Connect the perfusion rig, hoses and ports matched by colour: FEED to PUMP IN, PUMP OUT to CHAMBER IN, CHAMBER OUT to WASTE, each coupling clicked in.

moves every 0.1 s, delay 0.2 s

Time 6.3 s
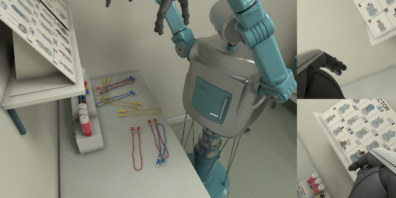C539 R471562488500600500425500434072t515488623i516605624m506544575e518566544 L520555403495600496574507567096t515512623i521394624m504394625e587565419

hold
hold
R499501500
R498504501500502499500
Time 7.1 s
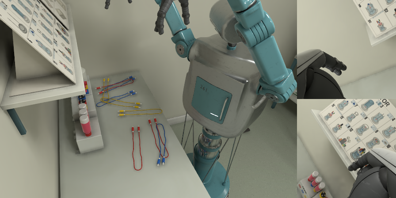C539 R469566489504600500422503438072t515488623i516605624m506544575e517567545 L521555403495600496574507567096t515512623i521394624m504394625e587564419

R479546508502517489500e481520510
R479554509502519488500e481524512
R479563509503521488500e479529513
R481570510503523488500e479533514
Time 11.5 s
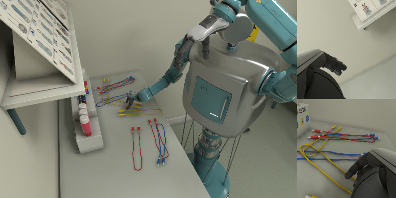C539 R466732518447585496492500600039t515509624i515584624m506544574e543692547 L537582395490599504585506552096t515512623i521394624m504394625e610573371

L532549484504510502500e542541468
L533550484504511502500e544547472
L534551484504511502500e547551478
L533552482504511501500e555548487
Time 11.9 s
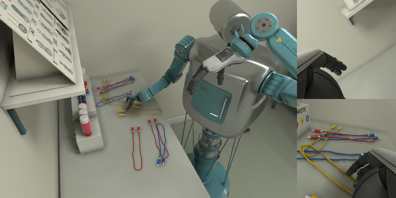C539 R466732518447585496492500600047t515504623i515589624m506544574e543692547 L552604388488599512592507538096t515512623i521394624m504394625e630595352

L533553482504511501500e561545497
L534552483504511501500
L534551483504511502500
L532550483504510502500
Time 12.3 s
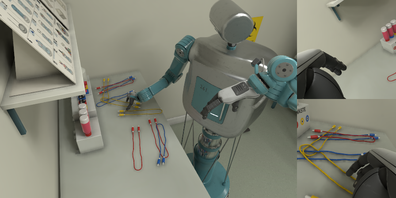C539 R466732518447585496492500600047t515504623i515589624m506544574e543692547 L566627381488597519597508523096t515512623i521394624m504394625e655615350

L532550484504510502500
L531548484504510501500
L529546484504510501500
L527544485503509502500
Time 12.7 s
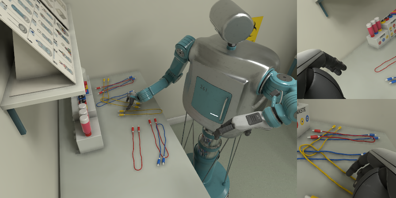C539 R466732518447585496492500600047t515504623i515589624m506544574e543692547 L580647375488596527599510509096t515512623i521394624m504394625e679623362

L526542486502508502500
L525538487502508502500
L523535488502508501500e509503509
L520531489502507501500e505505505
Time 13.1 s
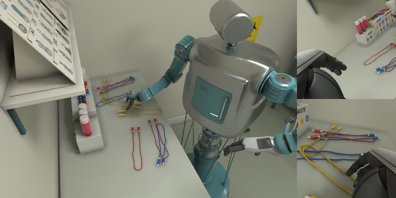C539 R466732518447585496492500600047t515504623i515589624m506544574e543692547 L589663370489594532599512499096t515512623i521394624m504394625e687623369

L517527491502506501500
L514523493501505501500
L511519494501504500500
L508512495500503500500
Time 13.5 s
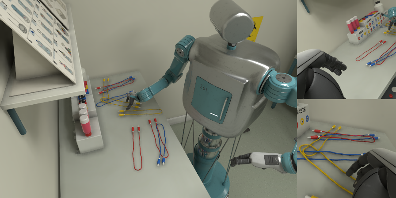C539 R466732518447585496492500600047t515504623i515589624m506544574e543691547 L598677366490593536598515489096t515512623i521394624m504394625e690624372

L505508497
L502504499500501500500
hold
L500500500
